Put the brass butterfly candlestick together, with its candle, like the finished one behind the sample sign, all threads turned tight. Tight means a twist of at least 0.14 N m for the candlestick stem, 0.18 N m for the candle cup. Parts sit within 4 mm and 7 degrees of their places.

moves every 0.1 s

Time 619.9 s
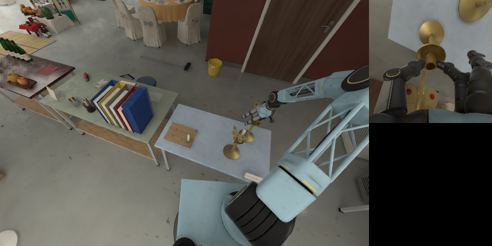C554 R644719421499598518400500498022t500477674i530595676m500522677r470606672e640564331

R501501499499545508500t500507498m500486495
R500501500499542508500t500502499m500495498r500501500
R500501500500534506500t500499500i500501500m500500499
R500500500500507501500
R500500500500478496500t500498500m500500499r500500501
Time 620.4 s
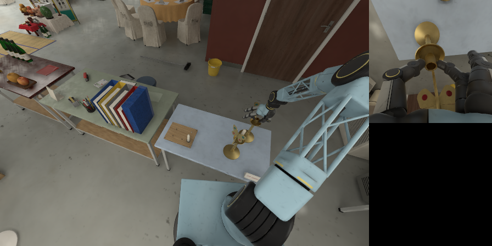C554 R644719421499599517409492542026t500475674i530596676m500524677r470606671e633561336

R501501500500464494500r500498502
R500501500500461493500t500497500m500501500r500499501
R500500499500461493500
R500500500500461494500t500499501i500529480m500502501r500518486
R500500500500461494500t500499501i500528481m500499500r500519485
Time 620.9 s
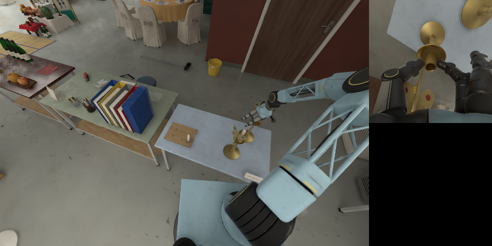C554 R644719421499599517405504470030t500473675i530609669m500526678r470611668e641566331

R500500500501467494500t500508498i500519487m500486496r500515488
R500500500501493499500t500518494i500498501m500471489r500505496
R500500500500521504500t500501501i500504497m500502501r500507494
R500500500500536506500t500503499i500503497m500493498r500506495
R500499500500540506500t500511496i500498501m500479492r500503498
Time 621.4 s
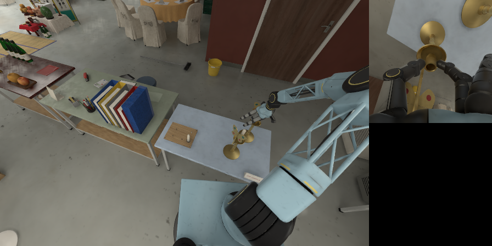C554 R644719421499598518401501486024t500476675i530622660m500523677r470622660e641565331

R500499500500540507500t500518493i500493506m500469486r500495504
R500499501500540507500t500513495m500478491
R501499500500539507500t500504499i500505496m500493498r500500501
R500499501500532505500t500498501i500507494m500501500r500504497
R500499501500506501500m500501500
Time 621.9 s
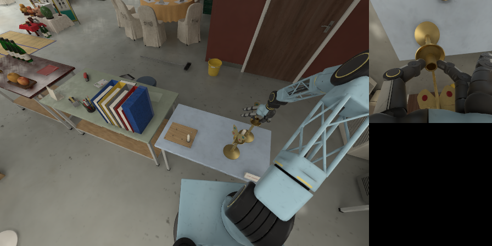C554 R644719421499598518412491547024t500476674i530617663m500524678r470619662e632561336

R500500500500479497500t500497500m500501499
R501501499500465494500t500498500m500501500
R500500499500462493500t500498500m500502500
R499500500500463493500
R500500500500463494500t500499501i500507494m500501500r500503497e519510487
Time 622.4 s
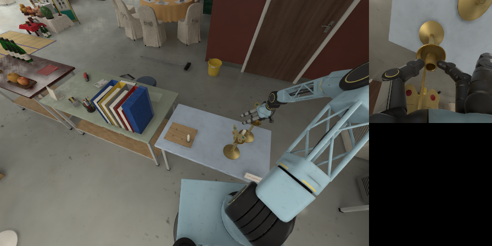C554 R644719421499598517401502486030t500473675i530618663m500526678r470622660e639564332

R500500500500463494500t500500501m500497499
R501500499500469495500t500509498i500503497m500484495r500499500
R499500500500494499500t500502500i500503497m500498500r500502498
R500500500500521504500t500503499i500501499m500495499r500501499
R500500501500534506500t500510497i500496504m500484495r500496504
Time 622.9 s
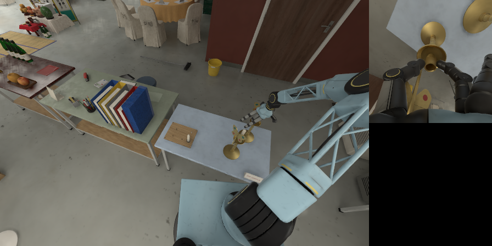C554 R644719421499599517403503475026t500475675i530624658m500524677r470624657e643566330

R500500501500537506500t500517493i500493506m500473488r500492506
R500499501500538506500t500516494i500493506m500474489
R500499501500538506500t500511496m500481493r500496503
R500499501500537506500t500503499i500502499m500493498r500503498
R500499501500531506500t500499501i500504496m500501500r500505497
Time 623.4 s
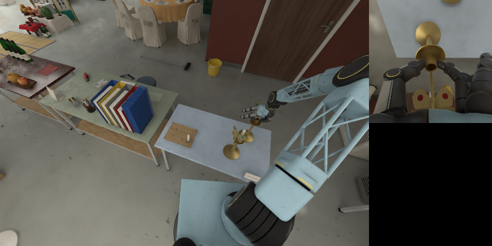C554 R644719421499599517410492542024t500477674i530619662m500524678r470618662e634562336

R500499501500506501500t500498501r500505497
R501500501500480497500t500498500
R500500500500467495500t500498500i500505496m500500499
R500500500500464494500t500498500i500505496m500501500
R500500499500464493500i500505496m500502500
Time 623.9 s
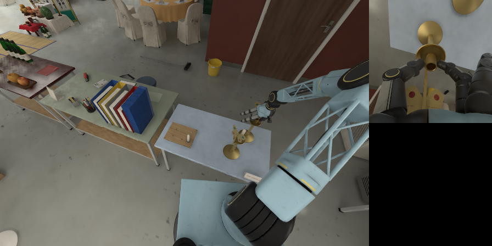C554 R644719421499599517400499501029t500474675i530620661m500526677r470621661e637564333

R500500500501464494500t500500501i500506495m500500501r500504496
R500501500501465494500t500498501m500501501
R501501499500468495500t500505499i500502498m500491498r500503498
R499500500500480497500t500501500i500502498m500499500r500504496
R499499500500493499500t500502500m500498500
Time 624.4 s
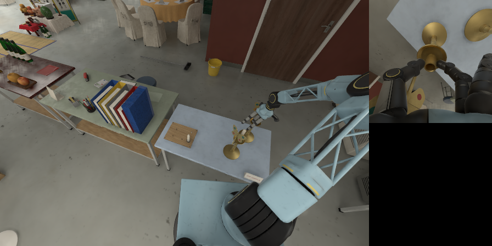C554 R644719421499599517413507452026t500475675i530622660m500524678r470622659e644568328

Rt500508498i500500499m500486496r500498502
R500500500t500515495i500496503m500476491r500492506
R500500500500503500500t500516494i500493506m500476490r500493506
R500500501500515502500t500513495i500493505m500479492r500492506
R499500501500528505500t500511496i500495504m500481493r500492506e491495506
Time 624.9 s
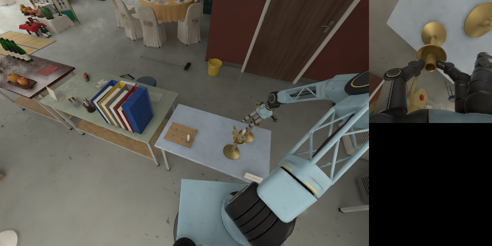C554 R644719421499599517409506460023t500476675i530613667m500523677r470617664e643567329

R499499501500534506500t500510496i500496503m500483493r500492505
R500499501500535506500i500494504m500483494r500492505
R499499501500536506500t500509497i500497502r500492505
R499499500500536506500t500507498i500499500m500487496r500495503
R499499500500535506500t500502500i500503498m500496499r500501500
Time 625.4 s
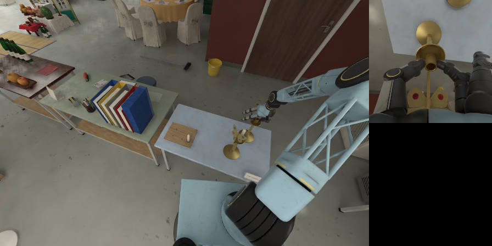C554 R644719421499598517405494531023t500477675i530607670m500523678r470604672e636563334

R499499501500530505500t500499500m500500499r500505497
R500500500500506501500m500501500
R500501499500480497500t500499500
R500501499500466495500m500502500
R500501500500463494500t500498500m500503500
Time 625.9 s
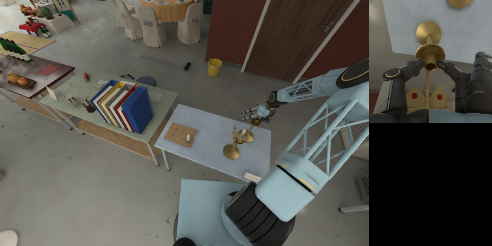C554 R644719421499598517401496515027t500474675i530610669m500525678r470610669e636563334

R499500501500464493500
R500500500500465494500i500514488m500499500r500515488
R500500499500465494500t500503500i500514489m500494499r500514489
R501500499500470495500t500514496i500507494m500479493r500507495
R500500501500494499500t500524491i500494504m500466485r500494505
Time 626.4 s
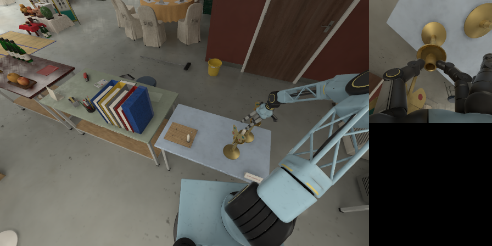C554 R644719421499599517410506457023t500476675i530621660m500522677r470621660e643567329

R500500501500520504500t500525489i500492506m500464482r500492506
R499499500500533506500t500522491i500492506m500466484r500492506
R500499500500536506500t500520493i500492505m500470487r500492505
R499499500500536506500t500518494i500492505m500472488r500492505
R499499500500536506500t500513496i500495503m500479492r500495503
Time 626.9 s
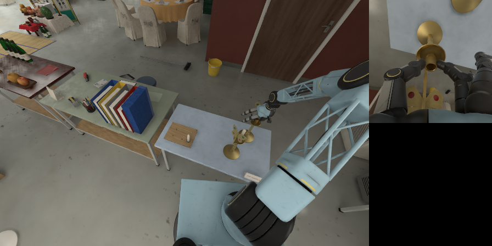C554 R644719421499598517402496517022t500477675i530608669m500523677r470608669e637564333

R499499501500536506500t500504499i500502499m500492498r500502499
R499499501500531505500t500499500i500505497m500499499r500506497
R499500501500506501500t500498500i500505497m500499499r500505497
R499500500500479497500m500500499
R500501500500466495500t500500499e519509488
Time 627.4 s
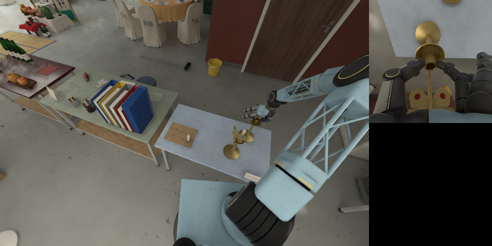C554 R644719421499599517404494528026t500474675i530612667m500524677r470612667e634562335

R500501500500464494500t500499500m500502500
R500500500500464494500
R499500500500464494500t500501500i500512491m500495499r500511491
R500500499501464494500t500512496i500507495m500479492r500506495
R500500500501470495500t500522491i500498502m500465484r500498501
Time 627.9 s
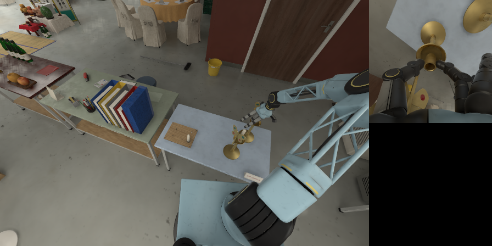C554 R644719421499598517408506462023t500475675i530620661m500521677r470619661e643567329

R500500500500495499500t500525490m500463482r500492506
R500500500500521503500i500492506m500465483r500492506
R500499500500533506500t500523491i500494504m500467484r500492505
R500499500500536506500t500521492i500496503m500468486r500492505
R500499500500536506500t500520492i500494503m500469486r500492505
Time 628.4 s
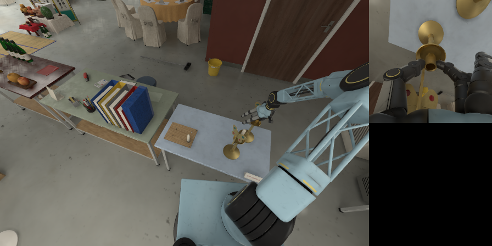C554 R643719421499598517400498504021t500477674i530610669m500522677r470607670e639565332

R500499500500536506500t500514495i500495503m500476491r500495503
R500499500500536507500t500505499i500499500m500491497r500501499
R500499500500530506500t500499500i500504497m500499499r500505497
R499500500500506501500m500500499
R499500500500480496500t500499500
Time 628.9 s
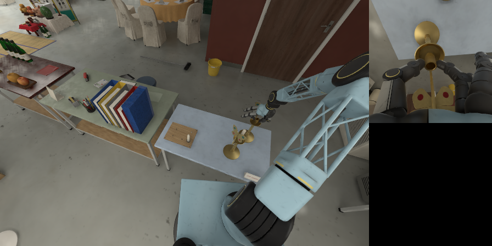C554 R644719421499598518409492541025t500475675i530609669m500523677r470608669e633562336

R500501499500467494500t500499500m500500499
R500501500500464494500t500498500i500501500m500501500
R500500500500463494500
R500500500500464494500t500502500i500514489m500496499r500516488
R500500500500465494500t500513496i500508494m500480493r500511493
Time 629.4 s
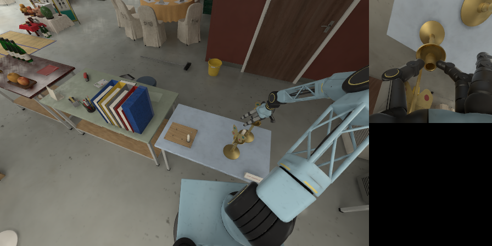C554 R644719421499599517403503475026t500474675i530617664m500523677r470616664e641565331

R500500500500467494500t500522492i500501499m500467485r500501499e516510489
R500500500500480497500t500525490i500492506m500463482r500492506
R500500500500493499500t500525490
Rt500524490i500492505m500466484r500492505
Rt500522491i500492505m500468485r500492505
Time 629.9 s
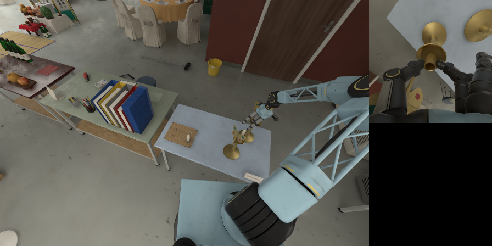C554 R644719421499599517413507451022t500476675i530609669m500521676r470609669e646569328

R501500500501503500500t500520492i500492505m500470487r500492505
R501500500501515502500i500492505m500471488r500492505
R500499500500528505500t500519493i500492504m500472488r500492504
R500500500500537506500
R500500500500540507500t500518494i500496502m500473489
